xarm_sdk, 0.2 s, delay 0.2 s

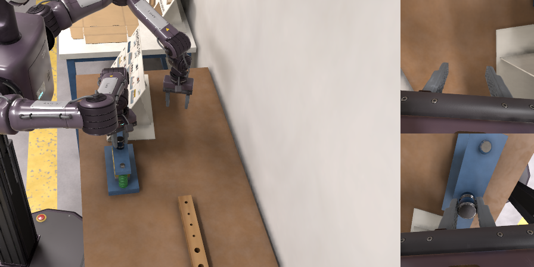R 363 40 159, 0 0 -100, -78 -63 0, 29. L 537 283 152, 0 -1 -100, -100 0 0, 62. Base. Camera 639 -1130 1401, 0 71 -70, 99 8 8
right.set_servo_cartesian([362.7, 40.5, 159.5, -179.8, 0.1, -51.1])
right.set_gripper_position(226)
left.set_servo_cartesian([537.4, 283.4, 152.5, -179.9, -0.3, -90.0])
left.set_gripper_position(479)
base.move(0.0, 0.0, 0.0)

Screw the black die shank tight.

right.set_servo_cartesian([362.3, 42.2, 159.8, -179.8, 0.0, -104.4])
right.set_gripper_position(2)
left.set_servo_cartesian([537.7, 283.6, 152.5, -179.8, -0.4, -90.0])
base.move(-0.1, 0.0, 0.0)
